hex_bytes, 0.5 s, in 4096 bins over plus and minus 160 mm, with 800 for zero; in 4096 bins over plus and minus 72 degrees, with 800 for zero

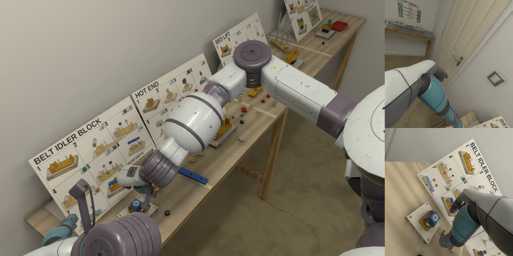R -174 914 739, 14 94 32, -91 -1 40, 48, tips 22 10 153, 22 102 151, 8 55 92. L -287 592 347, -42 61 67, 74 -19 64, 119, tips 21 13 152, 30 -130 154, 6 -130 154. Base. Camera 1017, 0 65 76, 100 0 0

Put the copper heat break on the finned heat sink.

5AE7FB9DC71A82E54CCA781E8AF71481D768771800800800800800800800800800000800800800800800800800800800800800800
